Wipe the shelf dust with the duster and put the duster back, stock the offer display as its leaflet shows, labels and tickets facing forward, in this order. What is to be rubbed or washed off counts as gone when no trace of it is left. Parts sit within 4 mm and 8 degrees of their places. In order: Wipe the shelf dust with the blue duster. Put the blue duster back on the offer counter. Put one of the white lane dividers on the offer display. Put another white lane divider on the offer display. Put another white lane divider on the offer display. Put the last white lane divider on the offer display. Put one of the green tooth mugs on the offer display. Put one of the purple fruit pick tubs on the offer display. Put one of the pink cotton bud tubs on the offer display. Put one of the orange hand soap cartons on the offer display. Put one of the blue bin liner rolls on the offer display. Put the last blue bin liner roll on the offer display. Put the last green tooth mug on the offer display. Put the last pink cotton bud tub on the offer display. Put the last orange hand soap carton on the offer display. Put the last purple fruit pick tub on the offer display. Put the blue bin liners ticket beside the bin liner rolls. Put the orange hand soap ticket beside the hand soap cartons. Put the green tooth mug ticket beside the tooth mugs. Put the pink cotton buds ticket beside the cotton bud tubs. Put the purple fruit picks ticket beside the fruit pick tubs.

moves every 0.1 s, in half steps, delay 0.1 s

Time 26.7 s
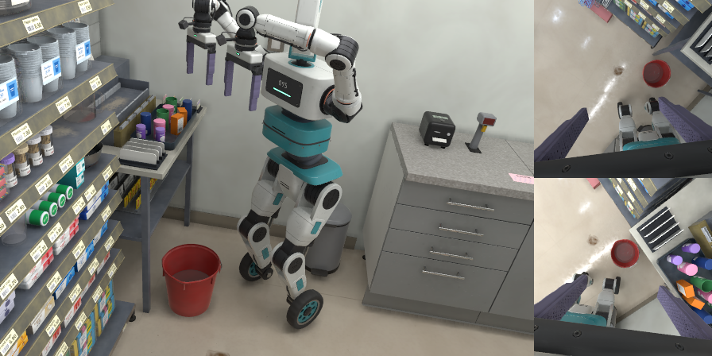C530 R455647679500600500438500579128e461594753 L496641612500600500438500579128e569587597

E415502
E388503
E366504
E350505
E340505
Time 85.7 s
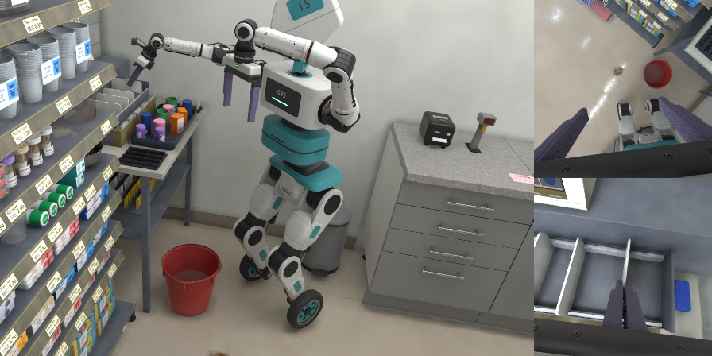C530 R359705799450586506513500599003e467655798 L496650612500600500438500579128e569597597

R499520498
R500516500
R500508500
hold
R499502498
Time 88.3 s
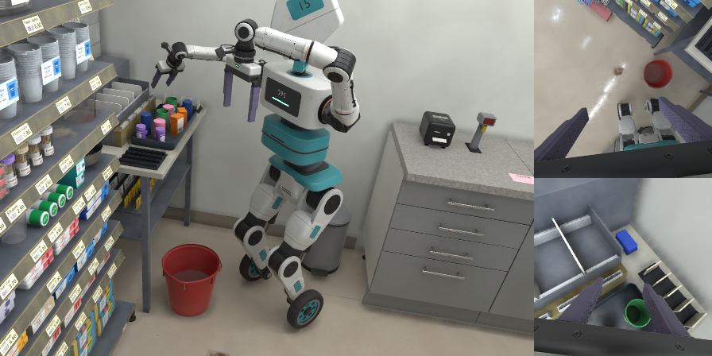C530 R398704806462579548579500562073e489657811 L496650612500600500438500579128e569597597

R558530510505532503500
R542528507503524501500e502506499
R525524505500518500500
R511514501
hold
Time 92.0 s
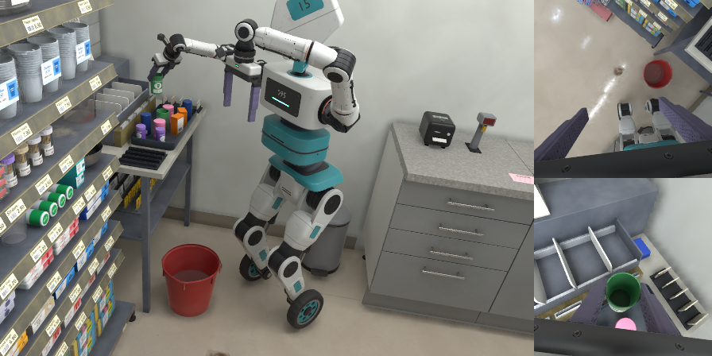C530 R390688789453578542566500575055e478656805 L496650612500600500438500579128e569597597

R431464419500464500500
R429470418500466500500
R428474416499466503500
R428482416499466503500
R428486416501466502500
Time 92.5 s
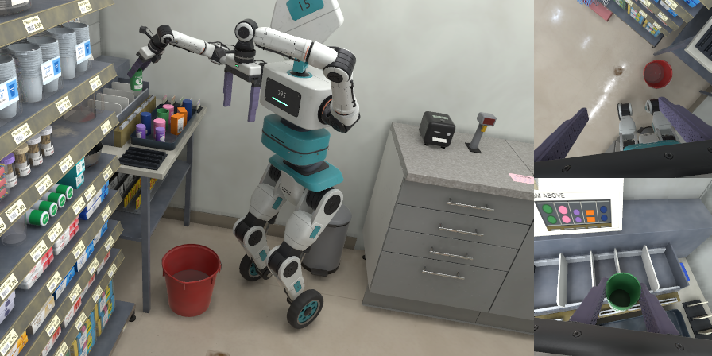C530 R368678764442578522535500594055e461652792 L496650612500600500438500579128e569597597

R428492414501466502500e460484450
R430500414499466503500
R430504414499466503500
R430514416501468502500
R433520419501470502500
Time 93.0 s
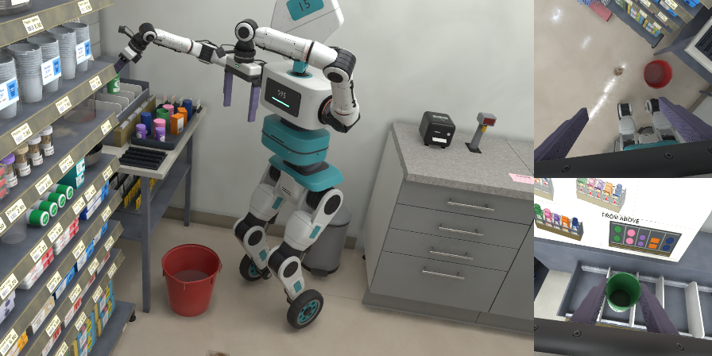C530 R348678740438578502503500600055e449649775 L496650612500600500438500579128e569597597

R438524426499472503500
R452524444499478503500
R466520461499486503500
R483512480500494500500
R496502495500498500500
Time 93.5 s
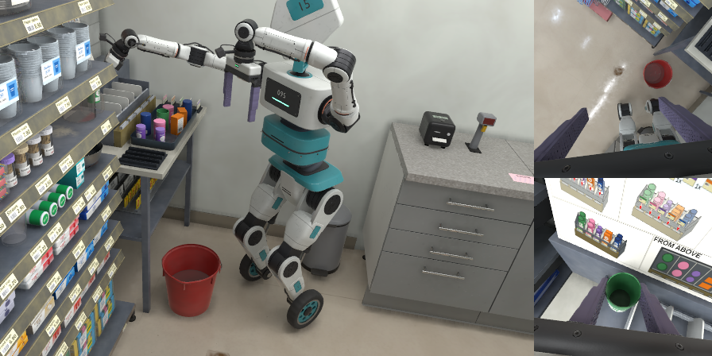C530 R336683724438578489483500598055e443649762 L496650612500600500438500579128e569597597

R501498502
hold
hold
hold
R500518500500502500500
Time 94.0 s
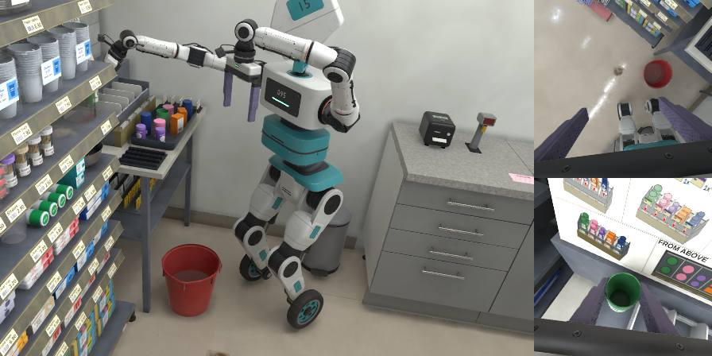C530 R335684723438578488482500598055e443649762 L496650612500600500438500579128e569597597

R500538500500504500500
R498548501
R500550500500502500500
R501548502
R501540502
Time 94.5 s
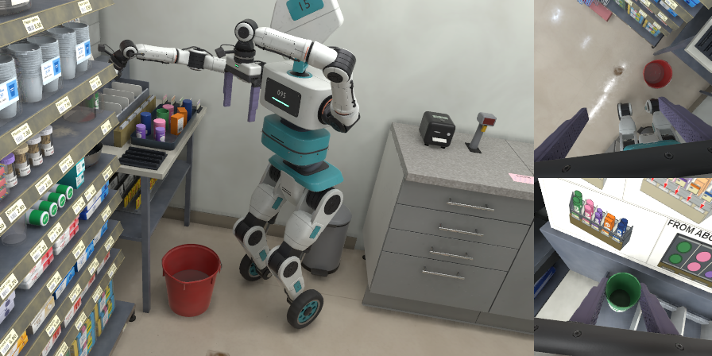C530 R335696723438578490484500599055e443654763 L496650612500600500438500579128e569597597

R500528500
R500520500500500500514
R500510500
hold
hold
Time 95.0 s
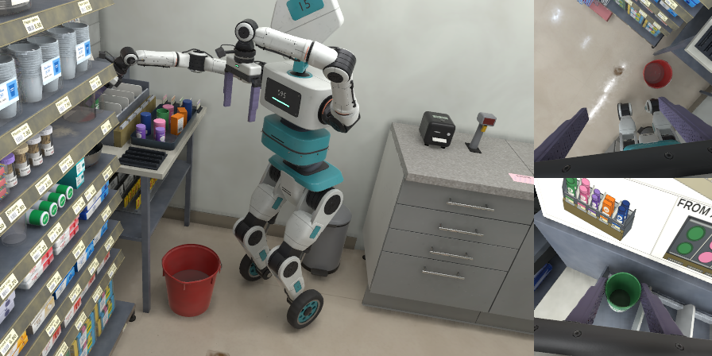C530 R335701723438578490484500599069e444656764 L496650612500600500438500579128e569597597

hold
hold
R500470500
R504444499500502500487
R518446498502506499500
R537464498501514497500
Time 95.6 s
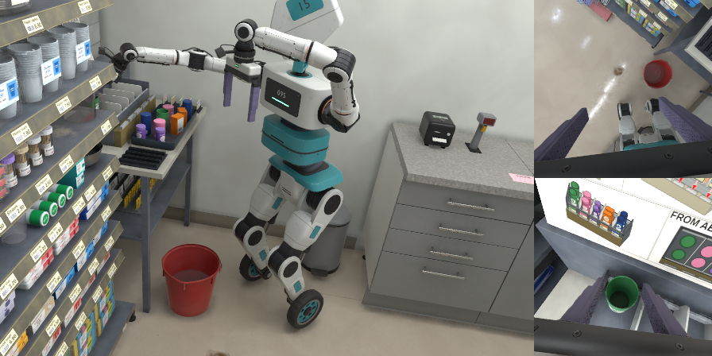C530 R336693723438578491485500599069e444653764 L496650612500600500438500579128e569597597

R565490500500522494500
R590512500499528492500
R601526499499532492500
R602536498501534489500
R602540498499534490500
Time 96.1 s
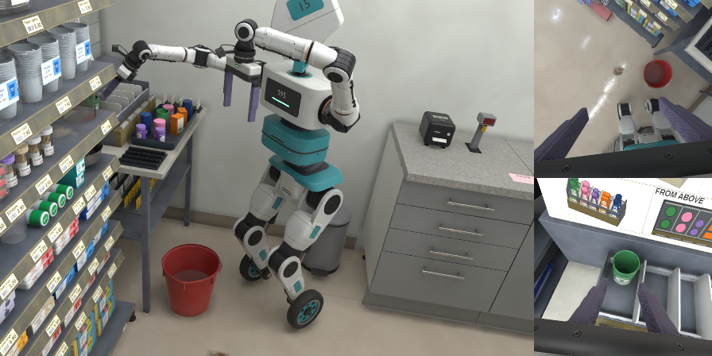C530 R357694723441581505510500600056e448653774 L496650612500600500438500579128e569597597

R602542496499534490500
R602544498498536488500
R604544495496536489500e503502501
R604544495496534489500
R604542495497534490500
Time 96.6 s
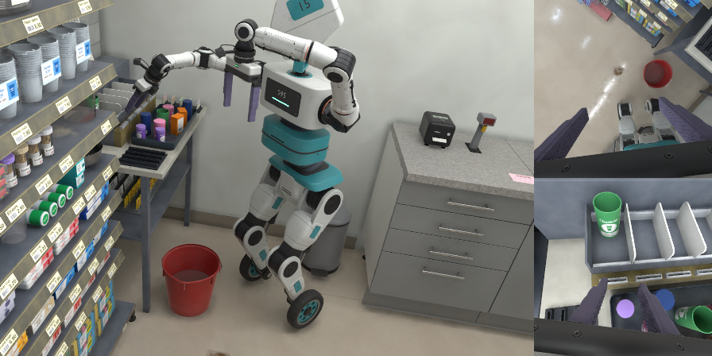C530 R386705722452585521542501591056e449655776 L496650612500600500438500579128e569597597

R599542495497532490500
R593540495497528490500
R574530495498522492500
R551522496498516494500
R527512498
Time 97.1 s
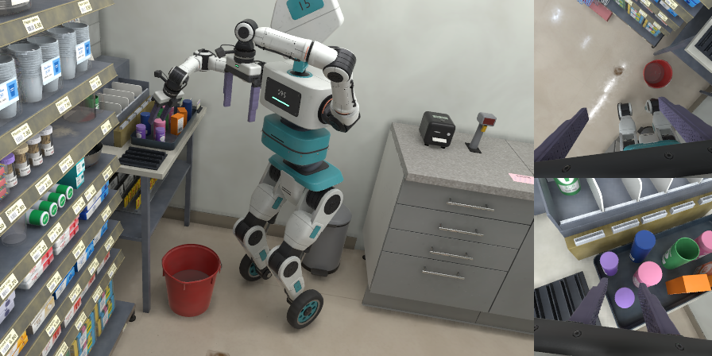C530 R408714721463588529562500578056e448657775 L496650612500600500438500579128e569597597

R511504501
hold
hold
R494516500
R492532501
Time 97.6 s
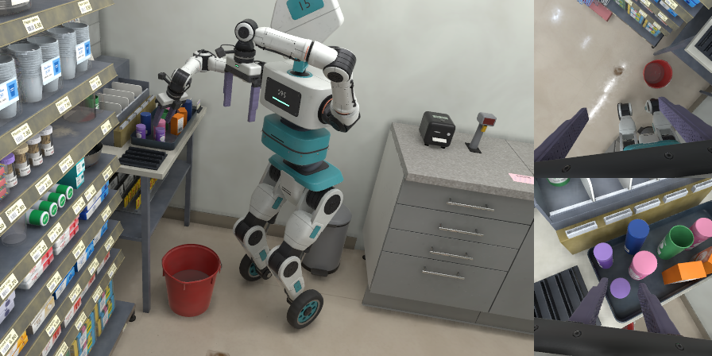C530 R411715721465589530565500576056e448658774 L496650612500600500438500579128e569597597

R494538500
R498534501
R500526500498500501500
R500520500
R500510500
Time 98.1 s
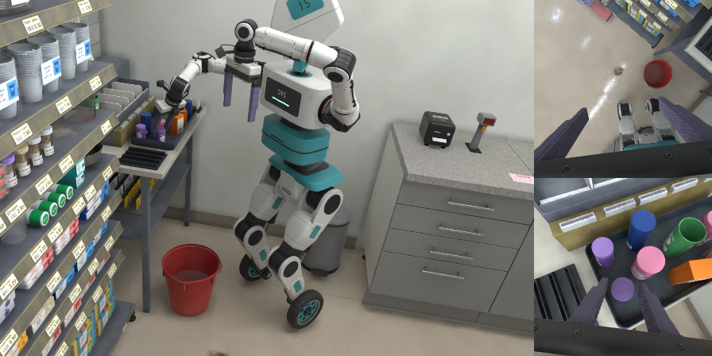C530 R410724721466589529565500576056e448660775 L496650612500600500438500579128e569597597

hold
R500500500
R500500500500500500480
hold
hold
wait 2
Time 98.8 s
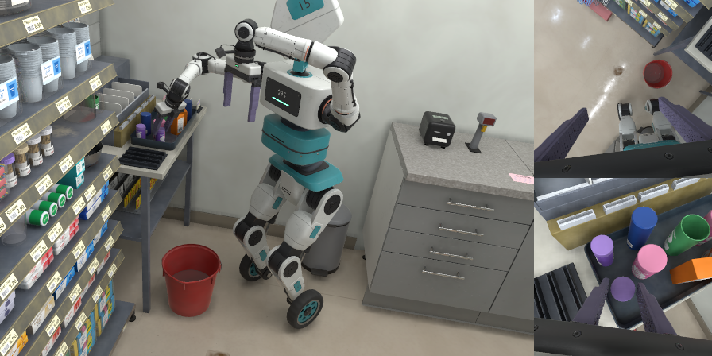C530 R410725721465589529565500576041e448660775 L496650612500600500438500579128e569597597

hold
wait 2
R500472500
R498442501
R493420504500494500500
R483410512502488499500e506470513 Le500502500
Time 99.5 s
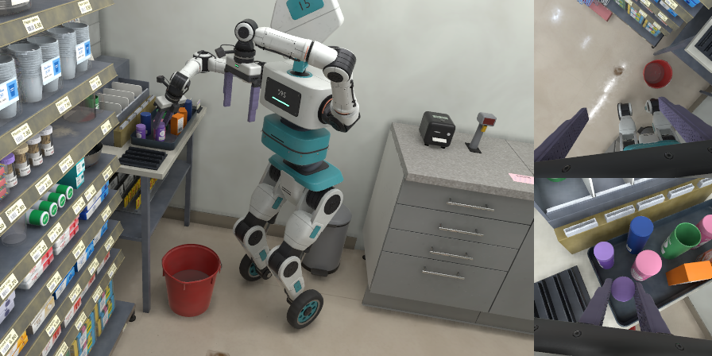C530 R410714721465589528563501577040e449657776 L496650612500600500438500579128e569597597

R470410523502486499500
R456416531500484500500
R444428540500482500500
R435438547500480500500
R430446550501480502500
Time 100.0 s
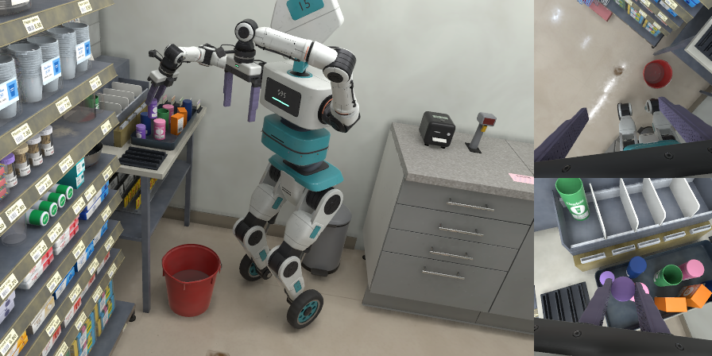C530 R398694729462590523551500586040e452652780 L496650612500600500438500579128e569597597

R427454553501482502500
R423462555501480502500
R421470555501480502500
R420476558501480502500
R420482558501480502500
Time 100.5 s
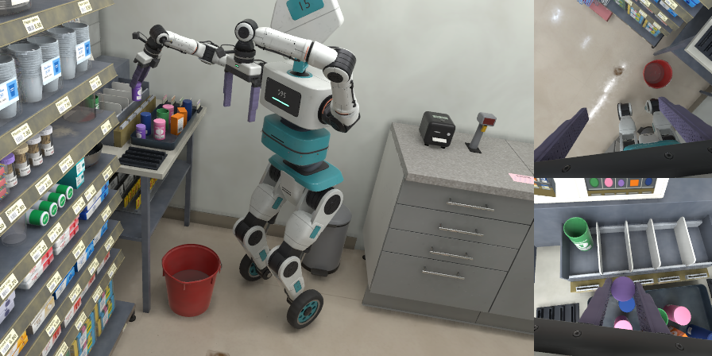C530 R377683744459590515534500594040e454651784 L496650612500600500438500579128e569597597

R418492558501482504500
R418498557501482504500
R421506555501482502500
R428512551501484502500
R444514540503490503500
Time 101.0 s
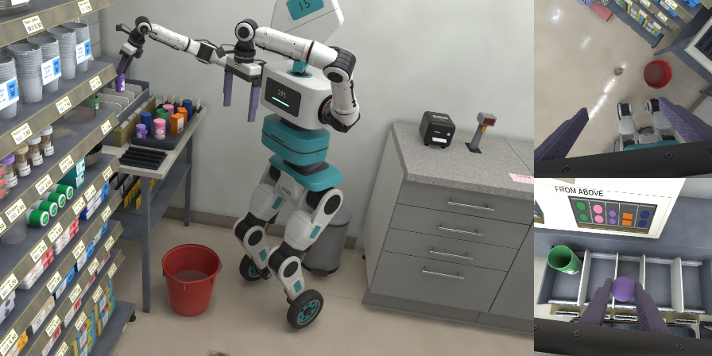C530 R356682760457590507517501599040e451649780 L496650612500600500438500579128e569597597

R460512526503494503500
R479508513
R495504504501498502500
hold
hold
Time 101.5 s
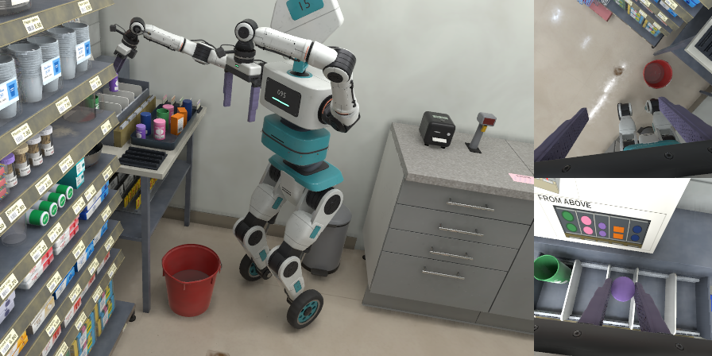C530 R348684766455589505512500599040e449649775 L496650612500600500438500579128e569597597

R499518498
R499536498
R499548498
R501550497
R502546499
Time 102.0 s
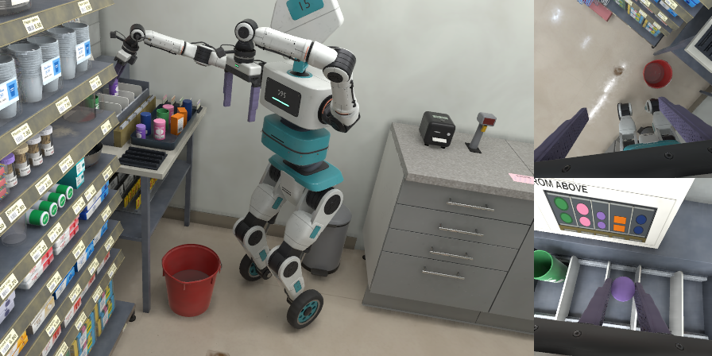C530 R348694765455589506512500599040e450652778 L496650612500600500438500579128e569597597

R500538500
R500530500
R500520500500500500512
R500510500
hold
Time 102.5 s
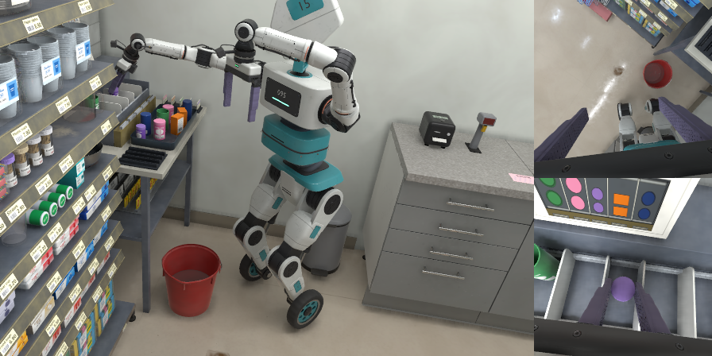C530 R348701765455589506512500599040e451654779 L496650612500600500438500579128e569597597

hold
hold
hold
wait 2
R502476499500502500500e499486496
R506456498500504500515
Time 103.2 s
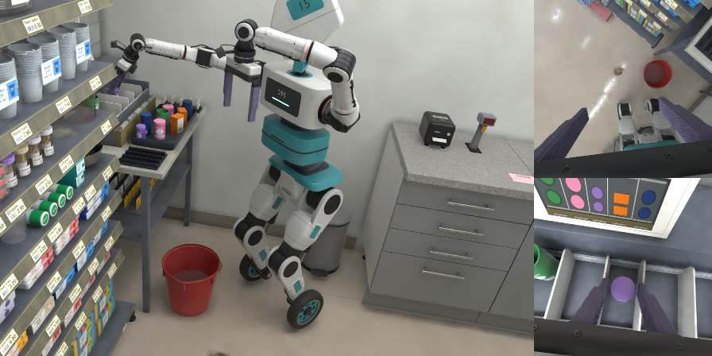C530 R348699765455589506513500599052e451653779 L496650612500600500438500579128e569597597

R527470487501512502500
R551498477502522506500
R565516472502530506500
R570526471502534506500
R570530469502534506500
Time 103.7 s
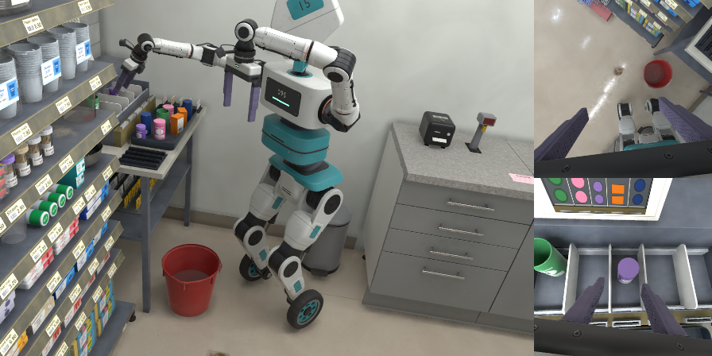C530 R362698759453587517534500594067e456654787 L496650612500600500438500579128e569597597

R570530469502534506500
R568528471504534505500
R568526471504534505500
R568526469504534505500
R570524471506534504500
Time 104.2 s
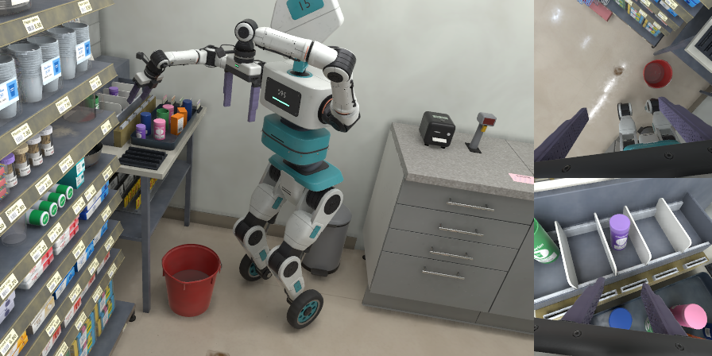C530 R381706751456583535563501578067e456655787 L496650612500600500438500579128e569597597

R572522470505534503500
R574520469505534503500
R574516467505532503500e474502464
R570512469507530502500e474502460
R556506473504524501500e478492465
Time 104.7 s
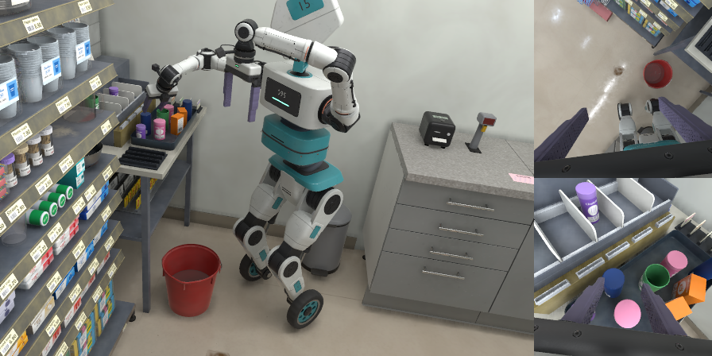C530 R400710743464579550582501558067e452657780 L496650612500600500438500579128e569597597

R542504480502516499500e486478475 Le501496497
R522500491502508499500e491480486 Le499502498
hold
hold
hold
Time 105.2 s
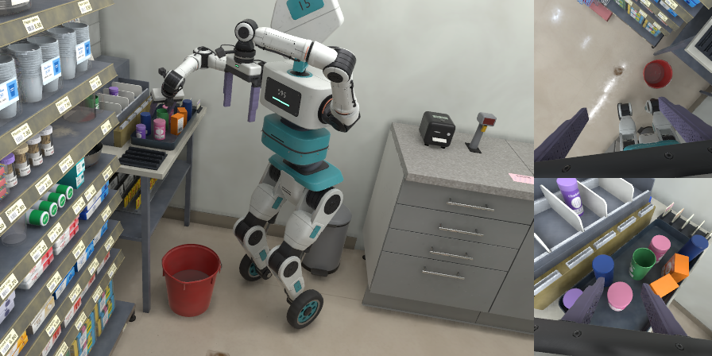C530 R407711739469578555587500549067e448654775 L496650612500600500438500579128e569597597

R497522503500502500500
R494544506
R495552504
R498548501
R500538500
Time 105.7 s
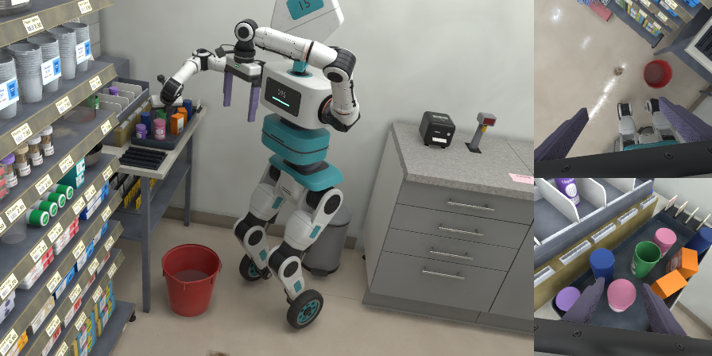C530 R406720740470578556588500548067e448656774 L496650612500600500438500579128e569597597

R500526500
R500514500
hold
hold
R499500498498500501481
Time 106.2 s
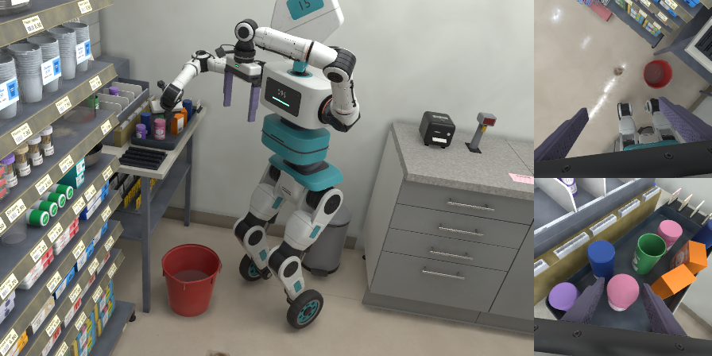C530 R406725740470578555588500548067e448658773 L496650612500600500438500579128e569597597

hold
hold
hold
hold
hold
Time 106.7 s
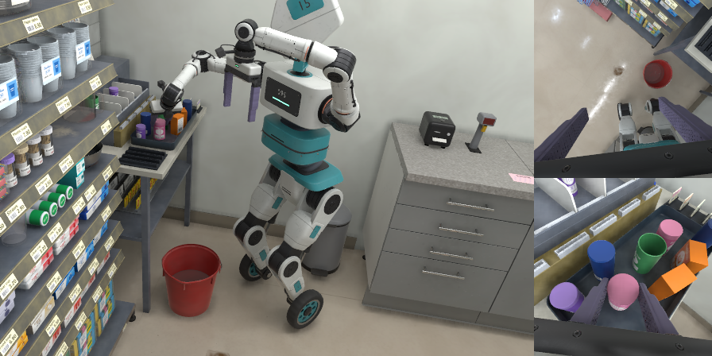C530 R406725740470578555588500548053e448658774 L496650612500600500438500579128e569597597

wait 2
R500470500
R500440500500498500500
R498418501500486500500
R491404499502474499500
R483400499502468499500
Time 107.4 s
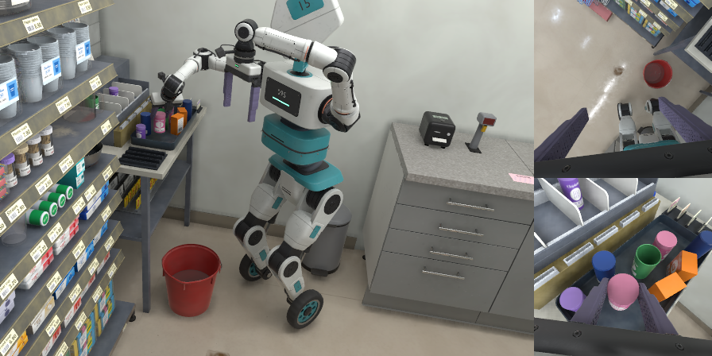C530 R405711740465578552584500555053e450653778 L496650612500600500438500579128e569597597

R477406499500466500500
R469412502500466500500
R461418502503464501500
R450424502503464501500
R442432504500464500500
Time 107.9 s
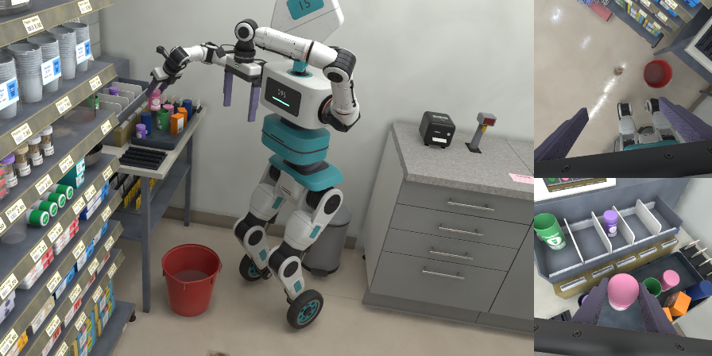C530 R397686740450578538561500580053e454649784 L496650612500600500438500579128e569597597

R432444505500464500500
R425456508501464502500
R420468507501464502500
R416480508499464503500
R412494508499464503500
